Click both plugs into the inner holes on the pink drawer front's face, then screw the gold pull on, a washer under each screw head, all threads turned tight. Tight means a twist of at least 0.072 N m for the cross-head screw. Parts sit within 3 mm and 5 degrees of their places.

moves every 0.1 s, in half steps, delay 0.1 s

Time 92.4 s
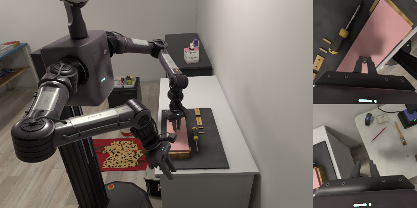C530 R503663402543589485467500406026e418585364 L513698517500600500412500453014e493600582

hold
L501508498
L502514493
L500514494
L500512498
L499510502
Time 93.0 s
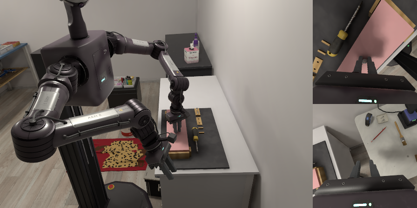C530 R503663402543589485467500406026e418585364 L514701515500600500412500453014e493601580

L499506502
hold
hold
hold
L498500500500500500509
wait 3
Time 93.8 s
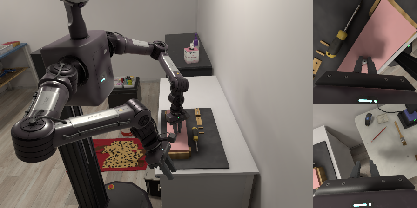C530 R503663402543589485467500406026e418585364 L514702515500600500412500453014e493602579

hold
hold
L499484502
L499458504
L508444514500490500497
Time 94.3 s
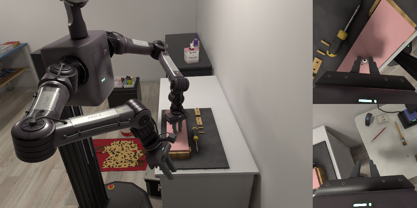C530 R503663402543589485467500406026e418585364 L514698516500600500412500453023e493600580

L519448534500474500500
L533458556500460500500
L544470575500446500500
L554480587500438500500
L555488591500434500500
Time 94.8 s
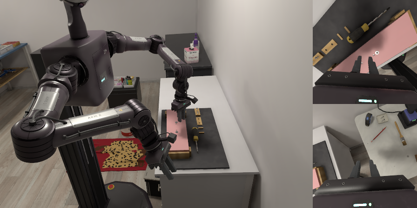C530 R503663402543589485467500406026e418585364 L522688529500600500433500425020e490595589

L554494589500434498500
L552498588500434500500
L554502587500434500500
L554508589500434500500
L554512587500436500500
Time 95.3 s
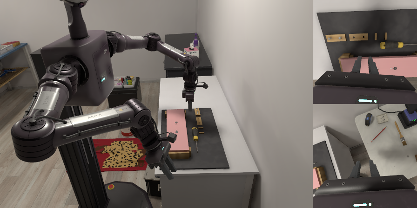C530 R503663402543589485467500406026e418585364 L537688554500600500491500400020e484594597

L554518587502438500500
L550526580501440498500
L540534568500448498500
L527542549500464500500
L512548524502484500500
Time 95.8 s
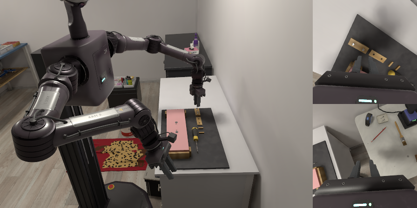C530 R503663402543589485467500406026e418585364 L550695575500600499544500410020e484597596

L501540506
L498518499
L498502499500500498500
hold
hold
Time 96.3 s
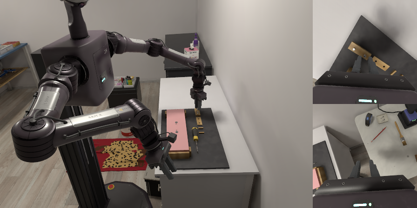C530 R503663402543589485467500406026e418585364 L551702577500600500548500412020e486600592

hold
hold
L498496499
hold
hold
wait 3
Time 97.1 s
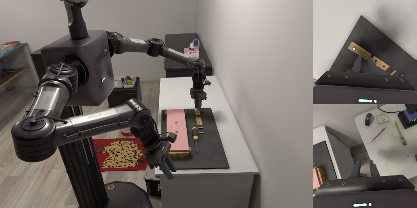C530 R503663402543589485467500406026e418585364 L551702577500600500547500412020e486600592

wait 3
L498514499
L498528499
L496528499
L498520500
hold
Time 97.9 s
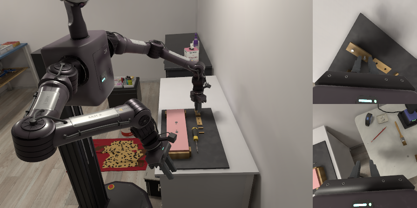C530 R503663402543589485467500406026e418585364 L551707577500600500547500412020e487603590

L498500499
hold
L498498500500500500486
hold
hold
hold
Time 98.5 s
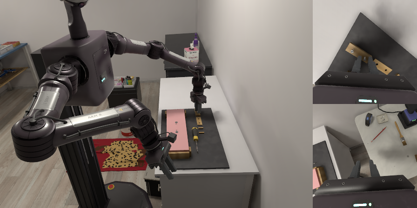C530 R503663402543589485467500406026e418585364 L551708577500600500547500412020e487603589

hold
hold
hold
hold
L498480500e506486500
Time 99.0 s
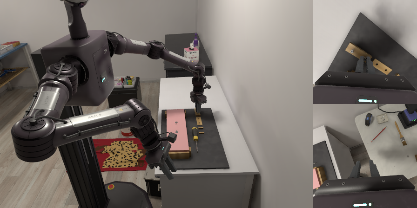C530 R503663402543589485467500406026e418585364 L551708577500600500547500412008e487603589

L498458499500494500500
L495430497500474500500
L490418492500454500500
L479436474500440500500
L467464453500432500500
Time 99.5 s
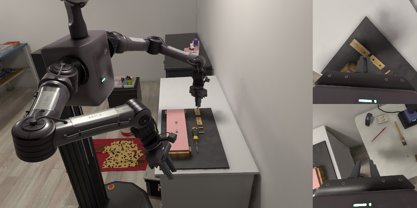C530 R503663402543589485467500406026e418585364 L551695576500600500563500422008e485597595

L460484440500428502500
L460492432500426500500
L457496430500426500500e501506496
L456494433498426500500e507496494
L454494433498426500500e512490491
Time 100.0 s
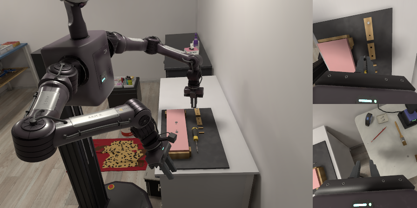C530 R503663402543589485467500406026e418585364 L541690559500600501598500478008e482598598

L454496433500426500500e518490483
L455496431500428500500e521490478
L457498430498428500500e521494476
L456500433498426500500e522496472
L454500433500426502500e524496467
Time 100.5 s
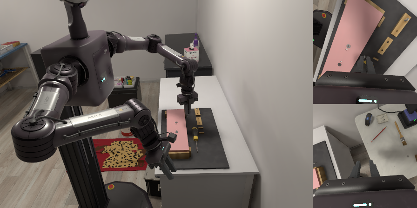C530 R503663402543589485467500406026e418585364 L530689540501600500589499545008e486596594

L456498435500426500500e524498465
L456500435500426500500e523500463
L458502434498426500500e524500459
L462506440498432500500
L474518461498456500500
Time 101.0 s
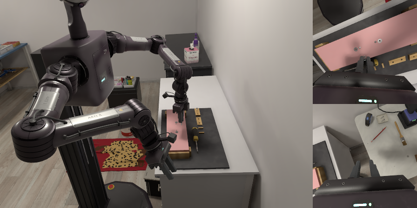C530 R503663402543589485467500406026e418585364 L518689520500600500534500594008e493596584

L486528485500482500500
L496520499
hold
hold
hold
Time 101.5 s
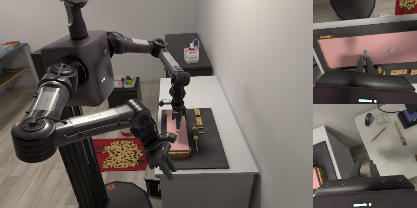C530 R503663402543589485467500406026e418585364 L516694516500600500520500598008e493599581

hold
hold
hold
L499498504
hold
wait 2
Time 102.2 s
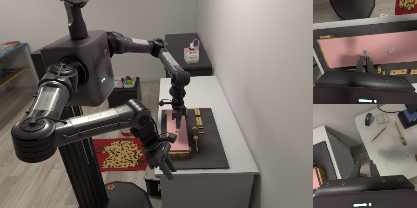C530 R503663402543589485467500406026e418585364 L516694517500600500521500598008e493599582

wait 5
L490502502
L483506504
L483506504
L489504505
L495504503
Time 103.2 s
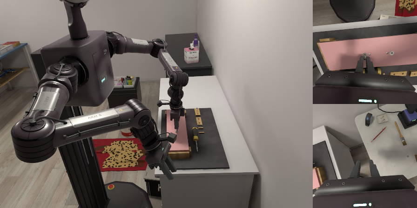C530 R503663402543589485467500406026e418585364 L513695517500600500521500598008e493599583

L496506501
L498506500
hold
L499502502
L498504500
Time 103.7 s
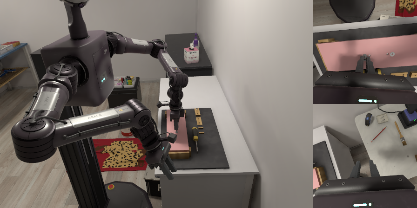C530 R503663402543589485467500406026e418585364 L513696517500600500521500598008e492600583

hold
hold
hold
L499506502
L499514502
L499514502
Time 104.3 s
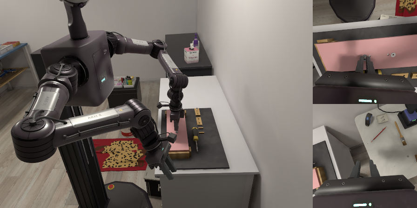C530 R503663402543589485467500406026e418585364 L513698517500600500521500598008e492601582

L500512502
L499510502
L499506502
L498502500
hold
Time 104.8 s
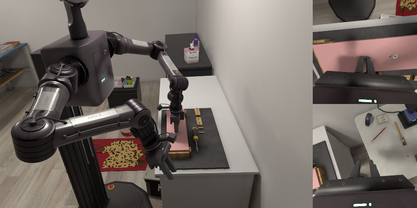C530 R503663402543589485467500406026e418585364 L513700517500600500521500598008e492602582

hold
L499502502500548500500
L499502502500598500500e512478491
L498502500500616500500
L498502500500618500500
L498502500500618500500
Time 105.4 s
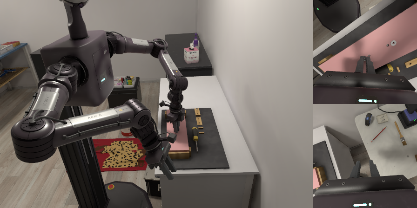C530 R503663402543589485467500406026e418585364 L513701517500600500570500571008e494598581

L498502500500620500500e512476484
L498502500500620500500
L496502501500618500500
L496502501500618500500e513472480
L496502501500618500500
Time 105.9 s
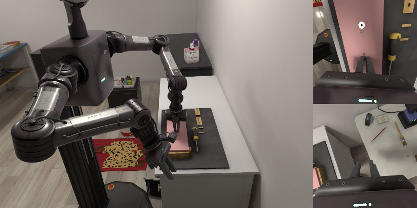C530 R503663402543589485467500406026e419585364 L513701517500600500595500469008e496592578

L496502501500618500500
L496502501500618500500
L496502501500618500500e507484486
L496502501500618500500e504494491
L496502501500618500500e502500493
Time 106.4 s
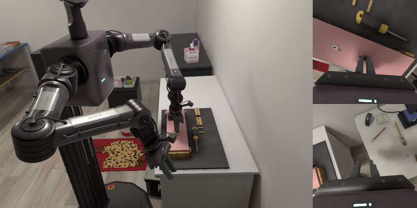C530 R503663402543589485467500406026e418585364 L513701517501600500503500400008e499585574

L497502503500620500500e501502496
L499502502500620500500e501502496
L499502502500618500500e500508498
L497502503500616500500e501504496
L497500503500618500500e501498498
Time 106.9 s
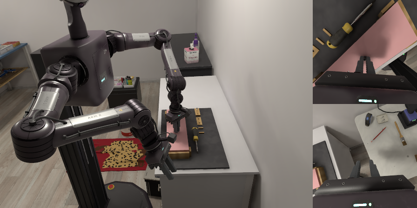C530 R503663402543589485467500406026e418585364 L513701517500600500418500443008e499585574

L497502503500618500500e500504500
L499502502500616500500e501504496
L499500502500618500500e501502496
L499500502500616500500
L499500502500608500500
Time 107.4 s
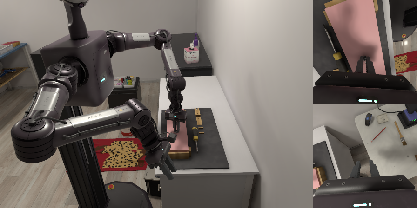C530 R503663402543589485467500406026e418585364 L513701517500600500413500549008e499585574

L499502502500602500500e512466466
L499500502500574500500e511460462
L499500502500532500500
hold
hold
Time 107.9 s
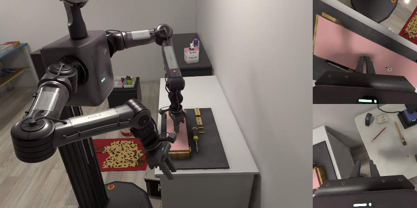C530 R503663402543589485467500406026e418585364 L513701517500600500469500595008e501577568

L499500502500492500506
L499500502500450500500
L499498502500406500500
L499498502500386500500e488546534
L499498502500382500500
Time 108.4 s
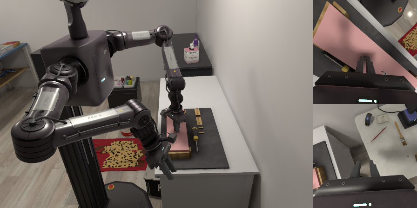C530 R503663402543589485467500406026e418585364 L513701517500600500437500578008e500580571

L499500502500380500500
L499500502500382500500
L499498502500382500500
L498498500500382500500
L498500500500382500500
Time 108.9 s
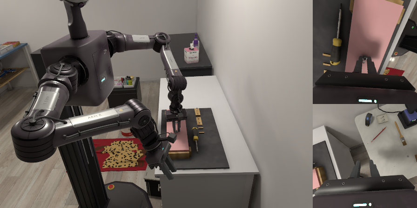C530 R503663402543589485467500406026e418585364 L513700517500600500403500478014e497591578

L498500500500382500500
L499500502500382500500e493522504
L500498502502382500500
L500498502502382500500e496514501
L498500500500382500500
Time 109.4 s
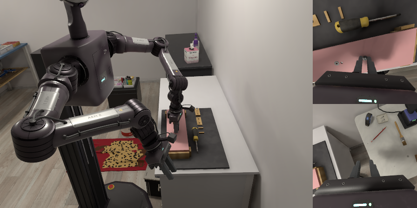C530 R503663402543589485467500406026e418585364 L513700517500600500477500403014e494597580

L498500500500382498500
L497500503500382500500
L497498503500382500500e494518500
L499498502500382500500
L500498500500382500500
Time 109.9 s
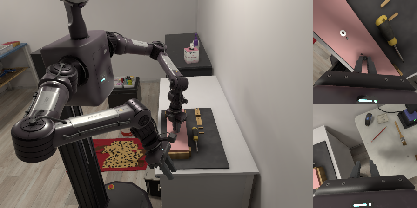C530 R503663402543589485467500406026e418585364 L513701517500600500578500437014e492603582

L498500500500382500500
L498500500500382500500
L497500503500382500493e494514500
L499500502500382500500e501500498
L499498502500398500500
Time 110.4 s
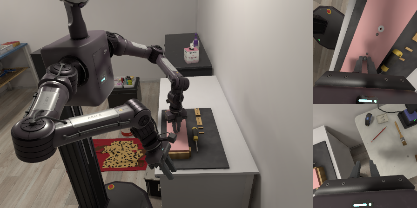C530 R503663402543589485467500406026e418585364 L513701517500600500591500542014e489608583

L498498500500482500500e505494497
L498498500500570500500
L500498500500610500500
L500498500500618500497
L499498502500618500500e513476493
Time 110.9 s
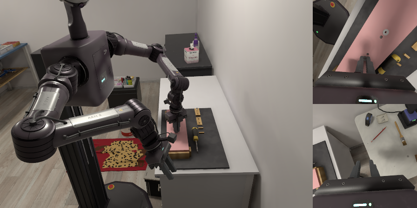C530 R503663402543589485467500406026e418585364 L513701517500600500593500537008e490606582

L499498502500618500500
L498498500500618500500
L498498500498618500500
L496498501498618500500e513474493
L497498503500618498500
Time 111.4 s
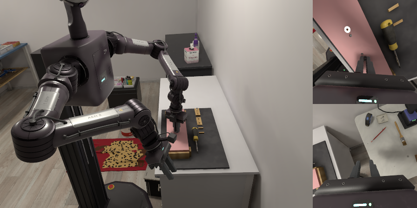C530 R503663402543589485467500406026e418585364 L513701517500600500574500433007e493600581

L499498502500618498500
L499498502500618500500
L499498502500618500500
L499498502500618500500
L499498502500618500500
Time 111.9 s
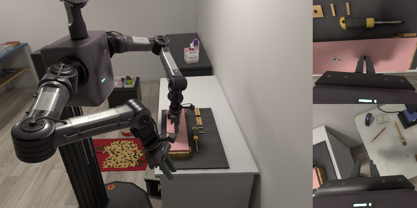C530 R503663402543589485467500406026e418585364 L513701517500600500472500404007e496594579

L499498502500620500500
L499498502500618500500
L499498502500618500500
L499498502500618500500
L499498502500618500500e507482486
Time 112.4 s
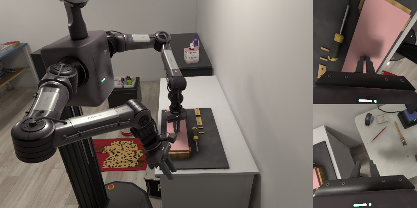C530 R503663402543589485467500406026e418585364 L513701517500600500400500494007e499586574

L499498502500618500500e502496493
L499498502500618500500
L499498502500616500500
L499498502500608500500e513458464
L499498502500570500500e510462466
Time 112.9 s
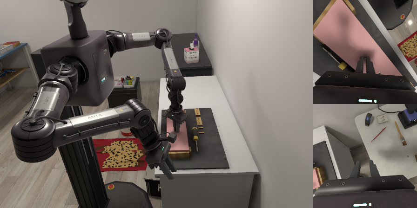C530 R503663402543589485467500406026e418585364 L513701517500600500441500581007e500583572

L499498502500526500500
hold
hold
hold
L499498502500450500507
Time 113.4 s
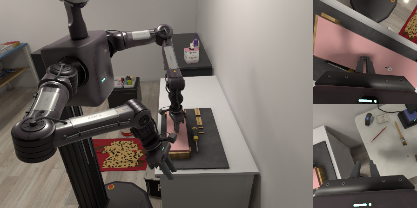C530 R503663402543589485467500406026e418585364 L513701517500600500469500595007e501578568

L499498502500400500500
L498498500500382500500e490542532
L499498502500382498500
L499500504500382498500
L499500502500382500500
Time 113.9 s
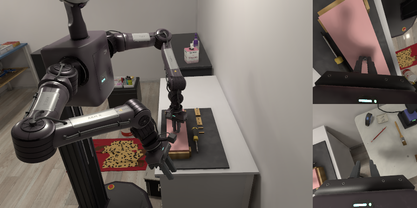C530 R503663402543589485467500406026e418585364 L513701517500600500410500543014e499585574

L498500500500382500500
L498498500500382500500
L498498500500382500500
L499500502500382498500
L499500502500382498500
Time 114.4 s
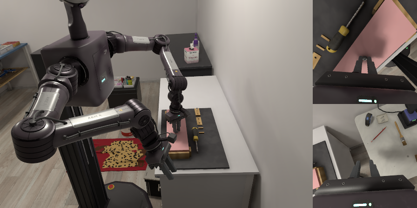C530 R503663402543589485467500406026e418585364 L513701517500600500422500438014e496594579

L499500502500382500500e493518504
L499500502500382500500e496510501
L498498500500382500500
L498498500500382500500
L498500500500382500500
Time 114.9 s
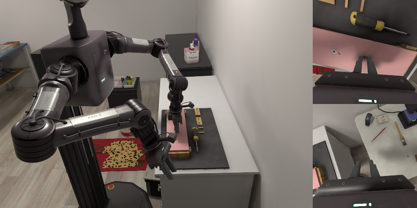C530 R503663402543589485467500406026e418585364 L513701517500600500522500402014e493599581

L499500502500382500500
L499498502500382500500e492518502
L498498500500382500500
L498498500500382500500
L499500502500382500500
